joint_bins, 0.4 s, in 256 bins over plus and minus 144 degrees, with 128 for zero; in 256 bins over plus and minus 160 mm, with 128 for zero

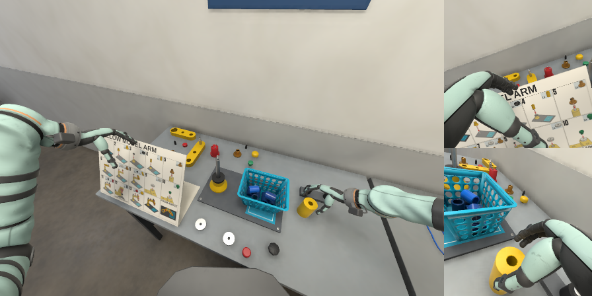R joints 42 94 -78 111 136 -12 -21, 384 -333 90, -12 41 -90, 96 26 0, 62, tips 13 2 105, 20 77 106, 5 76 105. L joints 23 49 20 122 114 -121 75, 419 308 309, -3 -42 -91, -100 9 0, 81, tips 13 10 103, 18 -89 104, 3 -90 105. Torso joints 299. Base. Head 2 40. Camera 114 2 632, 72 2 -70, 3 -100 0

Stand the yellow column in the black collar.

125 126 130 126 128 128 126 185 128 124 128 128 128 128 128 129 129 128 128 128 128 128 128 128 255 128 128 128 128 128 128 128 128 128 128 128 128 128 128 128
